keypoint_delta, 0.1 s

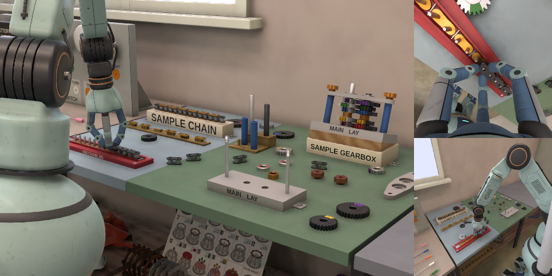R -257 441 1485, 6 100 5, 94 -4 -34, 16, tips 0 -16 145, 17 10 147, -11 6 145. Base. Camera 480, 0 28 96, 100 1 0

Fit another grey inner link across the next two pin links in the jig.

R499506499514499496486501506t501506497i482486489m504504499 B500500500
